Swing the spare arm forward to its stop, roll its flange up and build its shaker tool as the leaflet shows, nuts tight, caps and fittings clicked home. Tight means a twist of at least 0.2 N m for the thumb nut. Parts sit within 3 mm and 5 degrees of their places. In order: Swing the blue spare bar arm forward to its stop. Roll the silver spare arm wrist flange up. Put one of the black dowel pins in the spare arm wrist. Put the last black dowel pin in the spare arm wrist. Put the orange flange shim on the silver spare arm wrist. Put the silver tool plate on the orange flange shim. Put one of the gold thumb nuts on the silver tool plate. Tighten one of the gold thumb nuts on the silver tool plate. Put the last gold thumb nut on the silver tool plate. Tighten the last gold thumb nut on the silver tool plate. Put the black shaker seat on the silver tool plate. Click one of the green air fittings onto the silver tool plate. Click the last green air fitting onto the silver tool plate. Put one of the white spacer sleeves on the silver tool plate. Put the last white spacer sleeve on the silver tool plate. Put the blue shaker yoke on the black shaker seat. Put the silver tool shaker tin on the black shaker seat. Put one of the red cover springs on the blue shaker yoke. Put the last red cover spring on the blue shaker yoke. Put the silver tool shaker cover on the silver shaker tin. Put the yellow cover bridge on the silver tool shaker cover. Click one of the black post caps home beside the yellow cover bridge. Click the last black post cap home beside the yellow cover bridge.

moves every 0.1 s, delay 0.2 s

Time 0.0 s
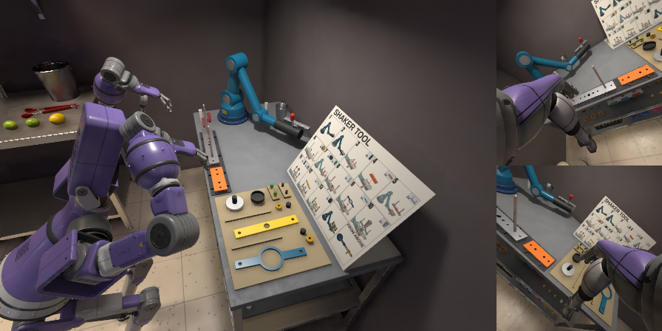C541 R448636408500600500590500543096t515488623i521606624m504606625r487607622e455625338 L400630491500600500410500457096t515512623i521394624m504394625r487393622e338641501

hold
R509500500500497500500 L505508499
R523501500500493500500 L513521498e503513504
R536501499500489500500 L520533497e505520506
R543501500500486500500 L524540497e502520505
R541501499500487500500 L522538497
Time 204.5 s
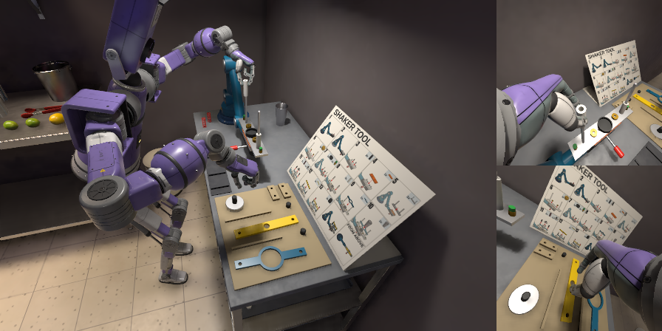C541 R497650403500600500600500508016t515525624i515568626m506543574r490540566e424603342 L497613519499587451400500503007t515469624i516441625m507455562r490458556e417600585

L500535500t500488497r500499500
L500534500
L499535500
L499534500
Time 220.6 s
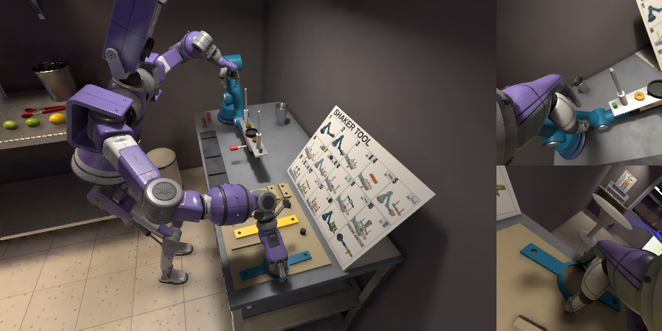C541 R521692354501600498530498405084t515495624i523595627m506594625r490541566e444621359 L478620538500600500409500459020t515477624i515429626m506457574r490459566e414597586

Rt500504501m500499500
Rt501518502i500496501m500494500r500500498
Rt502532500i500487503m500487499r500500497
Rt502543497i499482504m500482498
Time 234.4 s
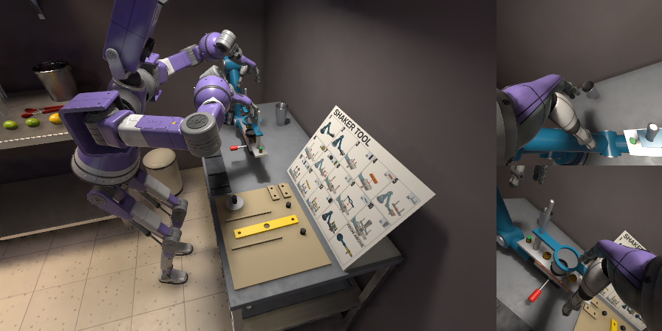C541 R489632474501600500589499546095t515491624i523598627m506603625r490541566e466593386 L504621548499600500421499438096t515509624i524398625m506398625r490459566e432601579

R487531460500485501500 L550503518501491499500
R492536464500486501500 L550503517501492499500
R496533472500489501500 L547507518501492498500
R497526479500492501500 L543515521501492498500
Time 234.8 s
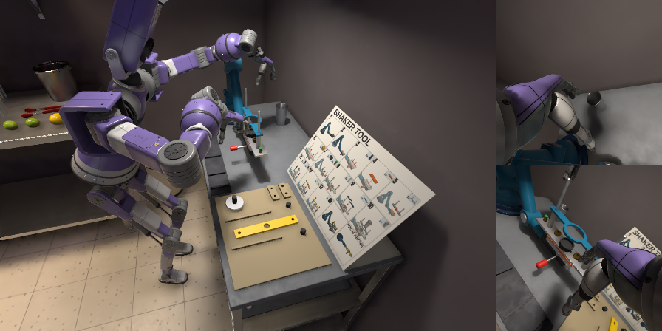C541 R483644457501600500577499564095t515491624i523598627m506603625r490541566e455601366 L525622556498600500430499428096t515509624i524398625m506398625r490459566e445600569

R498514489 L534527523501492499500
L524537523501492499500
R500501500 L517544523500493499500
L513545523500493498500e504513493
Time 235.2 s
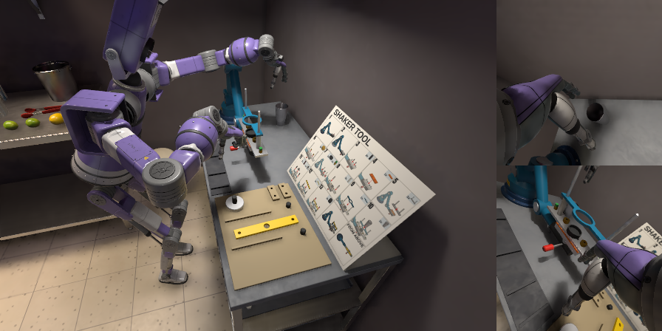C541 R482651451500600500572499570095t515491624i523598627m506603625r490541566e449605360 L540633565498600500439499420096t515509624i524398625m506398625r490459566e454602560

L512545522501493498500
R500500500500499500500 L511545520501494499500
L507541514
L504531508500498499500
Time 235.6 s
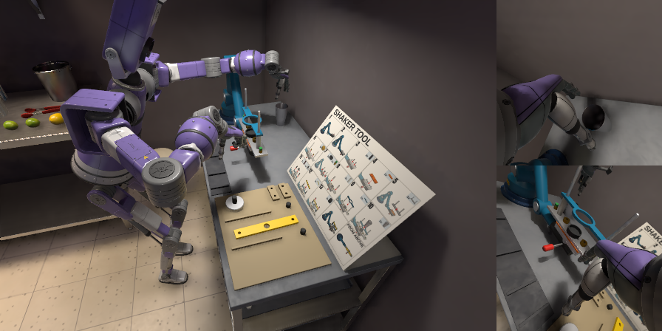C541 R482651451500600500572500570095t515491624i523598627m506603625r490541566e449605360 L545652574499600500447499415096t515509624i524398625m506398625r490459566e457608555

L501517504
L500507501
hold
hold
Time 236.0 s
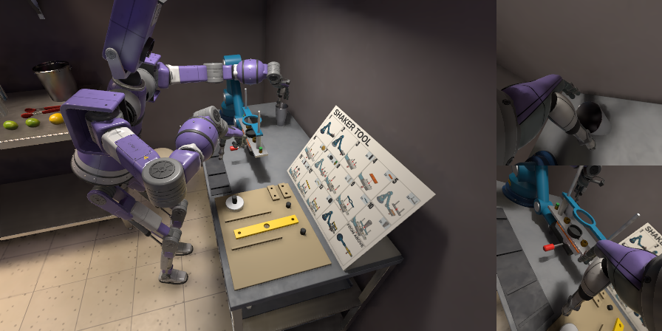C541 R482651451500600500571500570095t515491624i523598627m506603625r490541566e449605360 L546660576500600500449500414096t515509624i524398625m506398625r490459566e457611553

L501509500
L501517500
L500519499
L500516500
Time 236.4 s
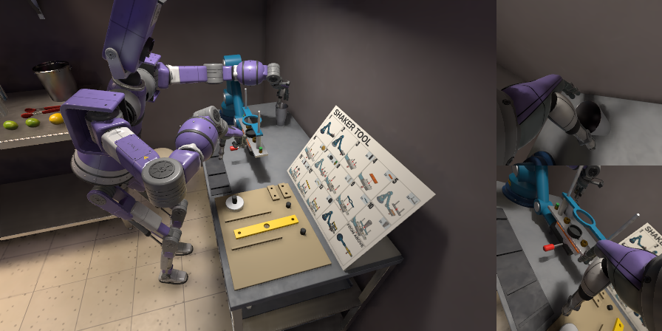C541 R482651451500600500571500570095t515491624i523598627m506603625r490541566e449605360 L546664576500600500449500414096t515509624i524398625m506398625r490459566e458613552

L499510500
L500503500
hold
hold
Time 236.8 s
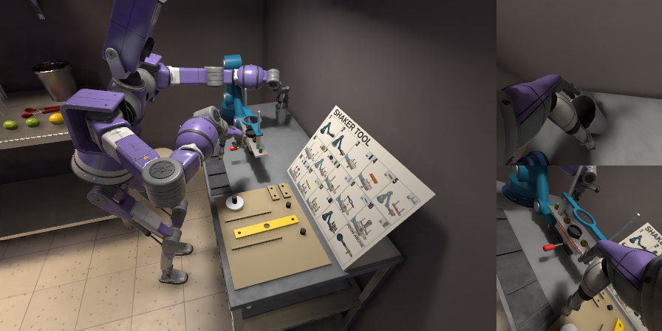C541 R482651451500600500571500570095t515491624i523598627m506603625r490541566e449605360 L546668576500600500449500414096t515509624i524398625m506398625r490459566e458615552

Lt500497500i500503500m500503500
Lt500495500i500506500m500505500
Lt500495500m500505500
Lt500495500i500505500m500505500
Lt500495500i500505500m500505500
Lt500495500i500505500m500505500
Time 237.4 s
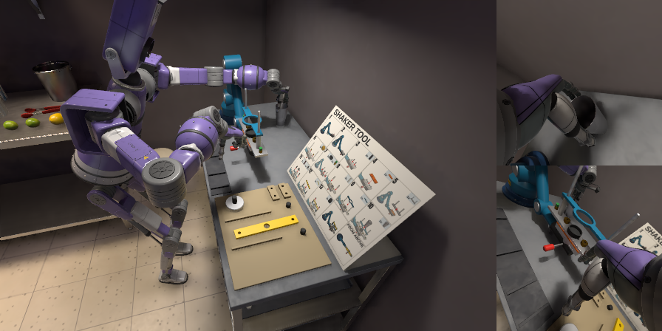C541 R482651451500600500571500570095t515491624i523598627m506603625r490541566e449605360 L546668576500600500449500414084t515503624i524405625m506403625r490459566e458615552

Lt500495500i500505500m500505500
Lt500495500i500505500m500505500
Lt500495500i500505500m500505500
Lt500495500i500505500m500505500
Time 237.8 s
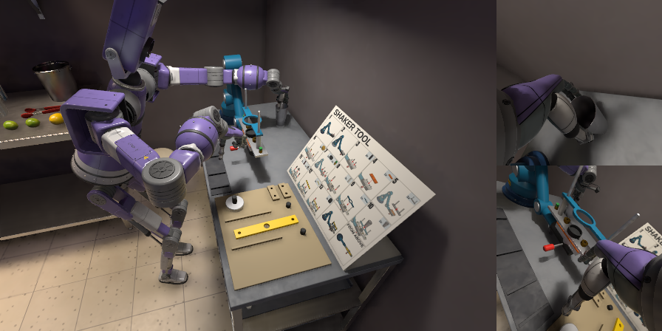C541 R482651451500600500571500570095t515491624i523598627m506603625r490541566e449605360 L546668576500600500449500414072t515497624i524411625m506409625r490459566e458615552

Lt500495500i500505500m500505500
Lt500500501i500501500m500505500
Lt500498500i500501500m500501500
Lt500492500i500503500m500502500r500500499
Lt501486499i499505500m500503499r500500497
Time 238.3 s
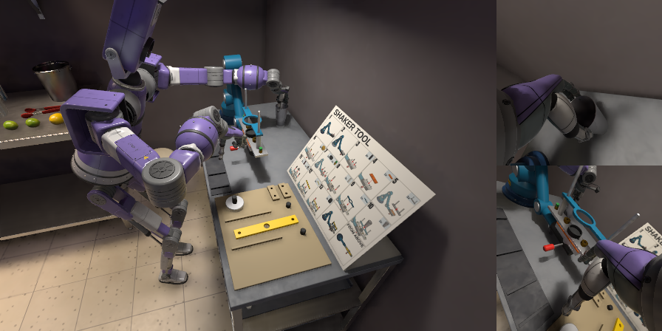C541 R482651451500600500571500570095t515491624i523598627m506603625r490541566e449605360 L546668576500600500449500414066t515495625i524414625m506414625r490459566e458615552

Li499506500m500505499
Lt501487500i499507500m500506499r500500497
Lr500500497
Lt500488500
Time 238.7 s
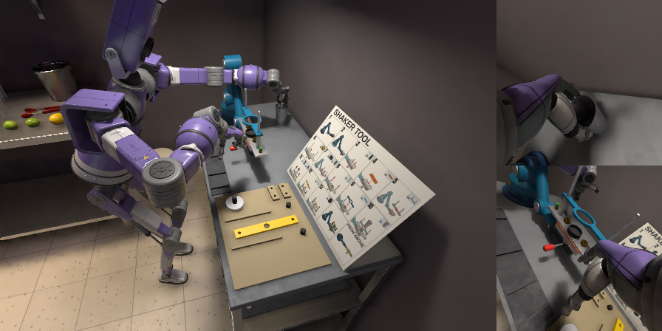C541 R482651451500600500571500570095t515491624i523598627m506603625r490541566e449605360 L546668576500600500449500414064t515493624i524414625m506414625r490459563e458615552

Lr500500497
hold
L500497499r500499497
L498485493
L497472485501501500500
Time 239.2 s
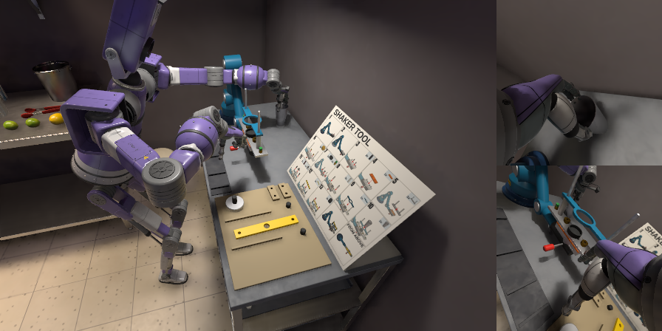C541 R482651451500600500571500570095t515491624i523598627m506603625r490541566e449605360 L546668576500600500449500414064t515493625i524414625m506414625r490459559e458615552

L494464475501503500500r500499498e494487514
L492462467500504500500
L490461463499504501500
L489461462499505501500
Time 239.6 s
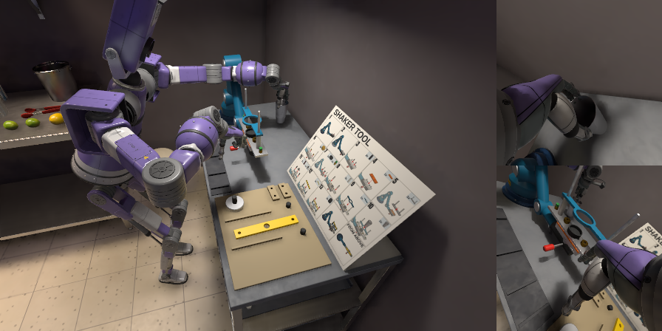C541 R482651451500600500571500570095t515491624i523598627m506603625r490541566e449605360 L545657568500600501447501415064t515493625i524414625m506414625r490458556e455611557

L486463462500507501500
L482464462500508500500
L478465462499510501500
L477466463499511501500e496488506
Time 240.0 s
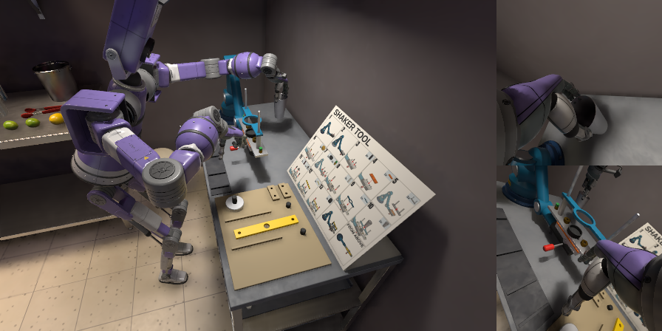C541 R482651451500600500571500570095t515491624i523598627m506603625r490541566e449605360 L539641552501600501440501420064t515493625i524414625m506414625r490458556e454606559

L476466463499511501500e498486504
L476467462500511501500e500487501
L476468462500511501500e502487498
L476467462499512501500e502478498
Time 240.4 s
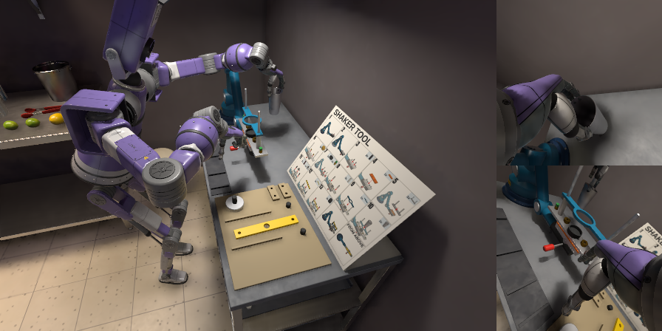C541 R482651451500600500571500570095t515491624i523598627m506603625r490541566e449605360 L529626536501600500428501430064t515493625i524414625m506414625r490458556e453602561

L476470461499512501500e500470499
L475473459500514501500e499467498
L475477456500516501500e498467497
L475484455499516501500e499469495
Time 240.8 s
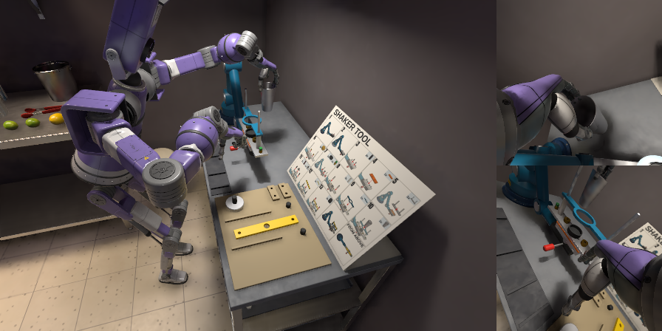C541 R482651451500600500571500570095t515491624i523598627m506603625r490541566e449605360 L519614520501600501417501444064t515493625i524414625m506414625r490458556e453590561

L475487453499517501500e501475490
L476489455499517501500
L481498464499514501500
L487505477499509500500
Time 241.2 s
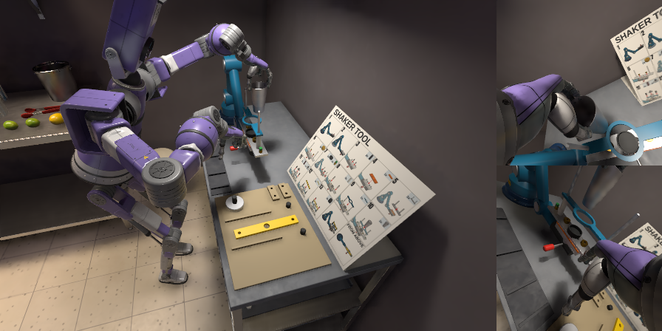C541 R482651451500600500571500570095t515491624i523598627m506603625r490541566e449605360 L508607501500600501406500466064t515493625i524414625m506414625r490458556e454581557

L494507490
hold
L500500499
hold
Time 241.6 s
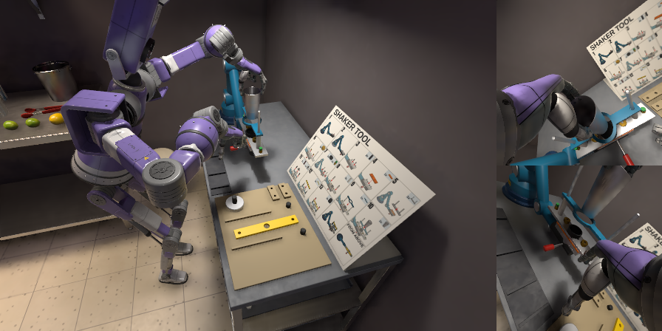C541 R482651451500600500571500570095t515491624i523598627m506603625r490541566e449605360 L503608493500600500403500476064t515493625i524414625m506414625r490458556e455581556

hold
L500501501
L500505501499500500500
L500513501
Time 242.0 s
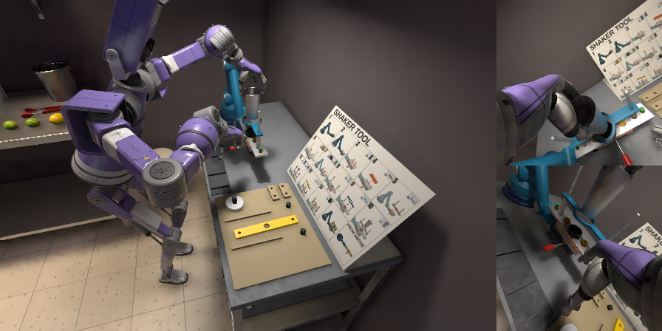C541 R482651451500600500571500570095t515491624i523598627m506603625r490541566e449605360 L503608493500600500403500476064t515493625i524414625m506414625r490458556e455581556

L500520500499500500500t502488500r499499500
L500525500
L500527500
L500525500
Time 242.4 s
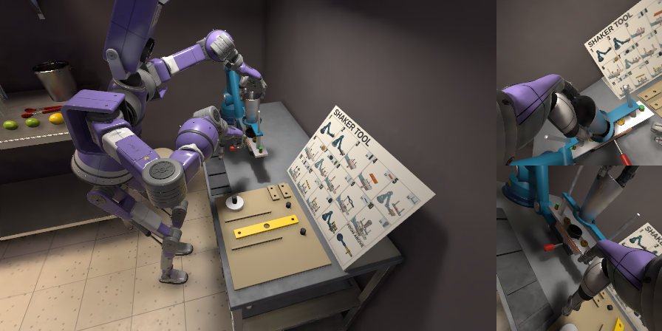C541 R482651451500600500571500570095t515491624i523598627m506603625r490541566e449605360 L503616493500600498403500476064t515493625i524414625m506414625r489457556e455586557

L500520500e498508505
L500512500
R500500500
hold
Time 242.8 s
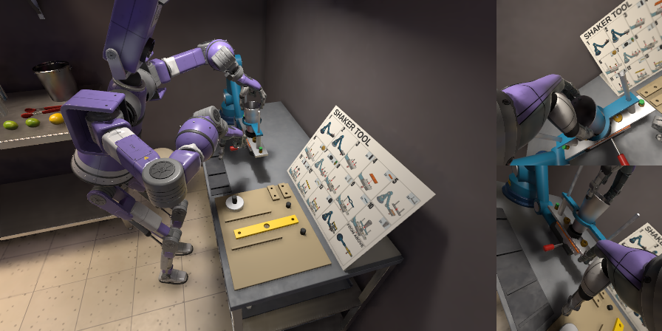C541 R482651451500600500571500570095t515491624i523598627m506603625r490541566e449605360 L503625493500600498403500476064t516493625i524414625m506414625r489457556e455590558

L500499500t500488499
hold
L499502501
L499504501
L499506501
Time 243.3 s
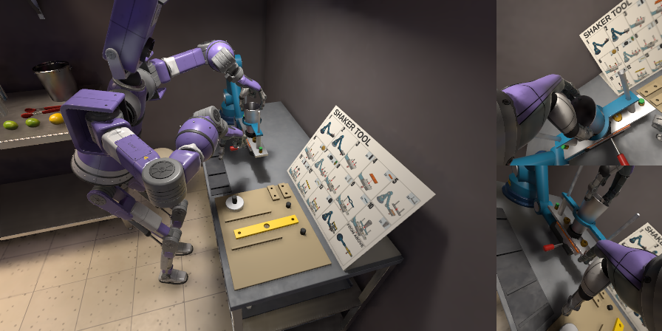C541 R482651451500600500571500570095t515491624i523598627m506603625r490541566e449605360 L503625493500600498403500476064t515493624i524414625m506414625r489457556e454590559

L500507500
L500507500
L500507500
L500504500
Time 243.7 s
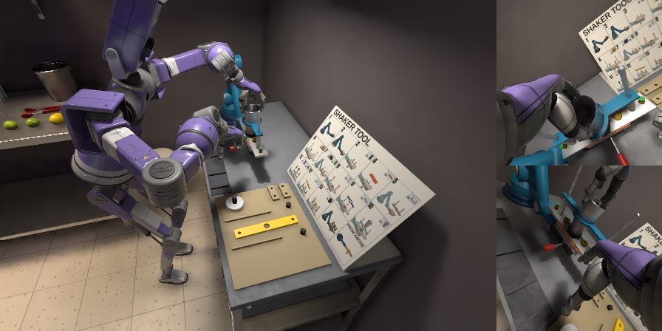C541 R482651451500600500571500570095t515491624i523598627m506603625r490541566e449605360 L503628493500600498403500476064t515493624i524414625m506414625r489457556e454591559

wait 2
L500500500t500494500i500504500m500503500
Lt500501500i500501500m500501500
Li500499500m500499500
Lt500501500i500498500m500498500
Lt500501500i500497500m500497500
Lt500503500i500497500m500497500
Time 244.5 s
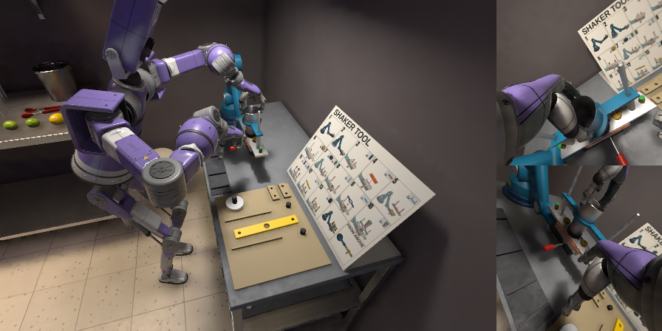C541 R482651451500600500571500570095t515491624i523598627m506603625r490541566e449605360 L503629493500600498403500476068t515495624i524412625m506412625r489457556e454592559

Lt500508500i500492500m500492500r500502504
Lt500512500i500487500m500487500r501503506
Lt500511500i500492501m500488500r501503507
Li500494500m500493500r500501506
Lr500500504
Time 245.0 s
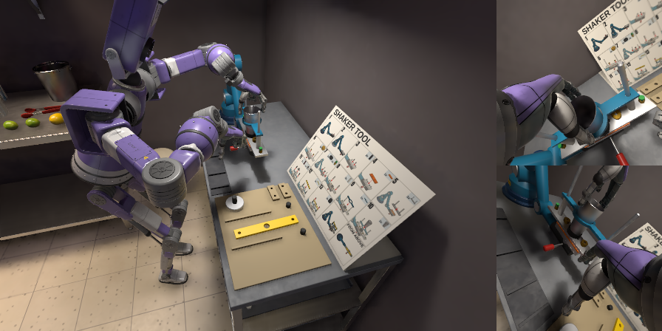C541 R482651451500600500571500570095t515491624i523598627m506603625r490541566e449605360 L503629493500600498403500476092t515507624i524400626m506400625r490460561e454592559

Lr500500503
hold
hold
hold
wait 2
